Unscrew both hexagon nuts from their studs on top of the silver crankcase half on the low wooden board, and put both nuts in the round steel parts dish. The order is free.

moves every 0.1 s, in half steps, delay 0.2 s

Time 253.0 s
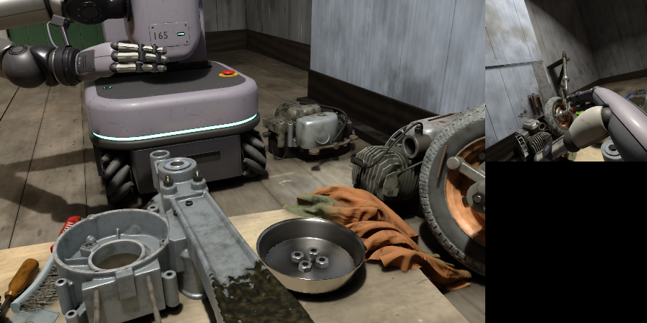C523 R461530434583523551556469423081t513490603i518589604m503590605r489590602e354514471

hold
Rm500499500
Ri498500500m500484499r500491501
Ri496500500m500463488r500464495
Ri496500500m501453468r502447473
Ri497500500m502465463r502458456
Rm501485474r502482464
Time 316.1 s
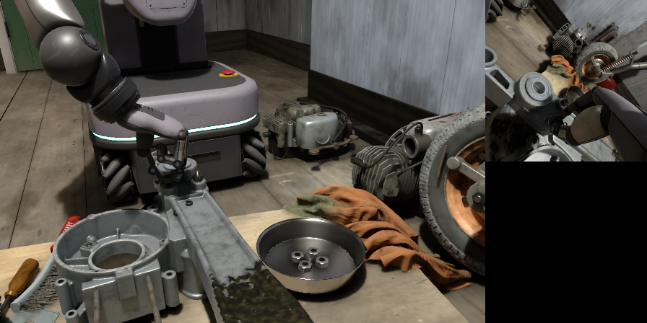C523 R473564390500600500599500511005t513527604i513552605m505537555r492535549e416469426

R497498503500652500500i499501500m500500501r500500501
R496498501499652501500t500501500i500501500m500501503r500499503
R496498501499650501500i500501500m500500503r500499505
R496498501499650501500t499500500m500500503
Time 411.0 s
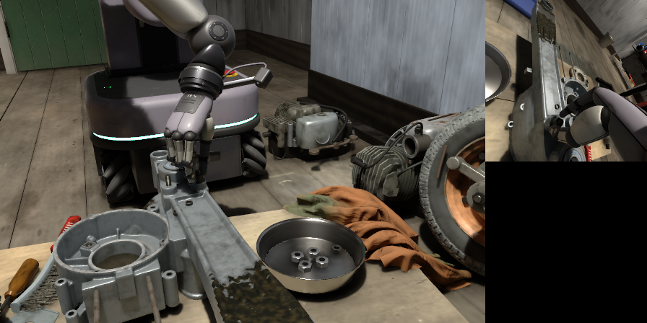C523 R483564393501600500441500419009t513524604i513555606m505537558r492534555e441475428

R500498506501560501500m500500502
R500498503
Rm500500502r500500501
hold
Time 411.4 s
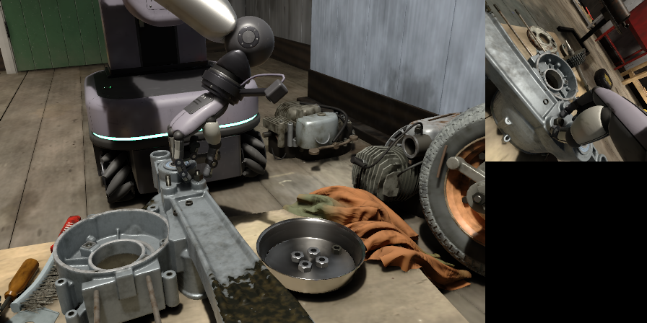C523 R483565393500600501407500462009t513524604i513555606m505537561r492534555e447482430

hold
R500498500497508500500t500505500i501494500
R500498500497514500500
hold
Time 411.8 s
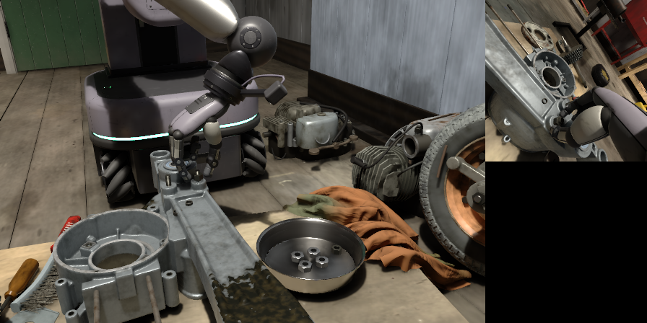C523 R483565393500600501407500464007t513525604i513553606m505537562r492534556e447482430

R499498501500496500500t500502499i500495498r500500499
R499498501500454500500t501506498i501491497m500500498r500500498
R499498501500408500500i501492497m500500497r500500497
R499498501500372500500t500508498i501492498
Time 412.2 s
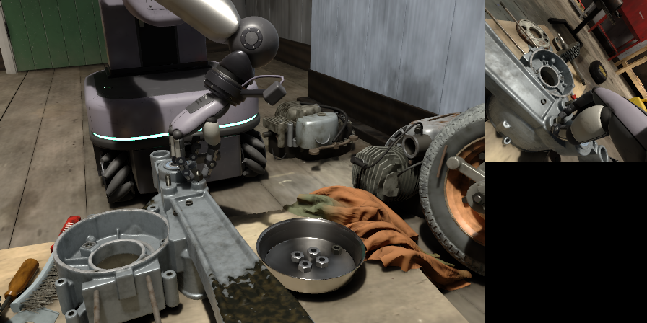C523 R483565393500600500407500464004t513527604i513550606m505537562r492534555e447482430

R499498501500356500500m500500497r500500498
R499498501500352500500t500507498i501493498r500500498
R499498501501350501500m500500497r500500498e414450489
R499498501501350501500
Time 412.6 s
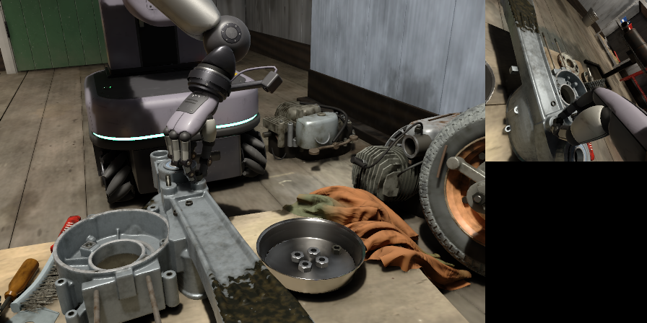C523 R483565393500600500455500411003t513527604i513549606m505537558r492534552e437472428

R499498501500350500500m500500497r500500498
R499498501500350500500
R500498500500350500500
R499498499500350500500r500501499
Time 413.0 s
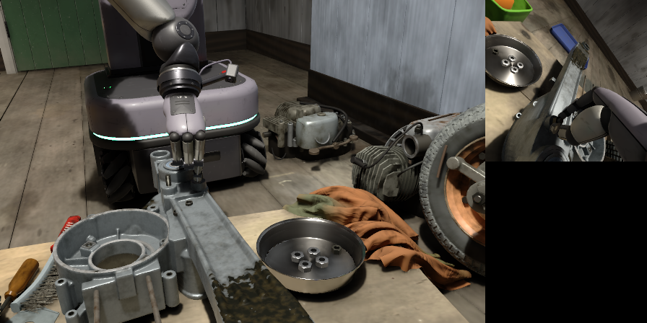C523 R483565393500600500535500406003t514527604i513549606m506537555r492534550e424466427

R500498497500350500500
R500498497500352500500
R500498497500352500500e530532493
R500498497500352500500t498507498r499501499
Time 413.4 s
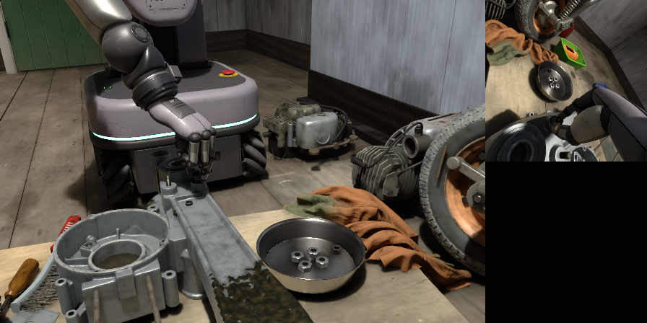C523 R483565393500600500592500462003t514527604i513549606m506537555r492535549e421465427

R501498499500356500500
R500498500500386500500
R499498501500430500500t498505498i501494498
R499498501500506500500t500501500i501498500
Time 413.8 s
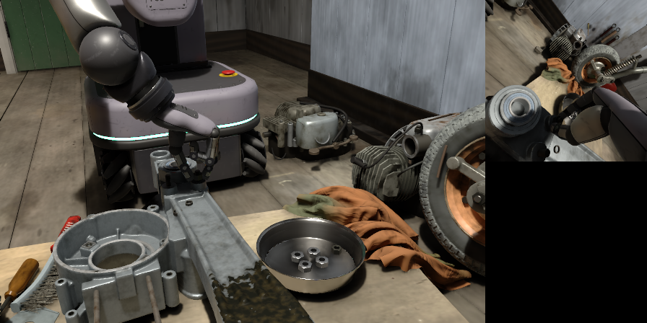C523 R483565393500600500592500538003t514528604i513550606m506537555r491536548e428473425

R500498500500574500500t501498501i500499500
R500498500500624500500t501497500i500501499
R500498500501646499500t501496500i499502499
R499496501501652499500
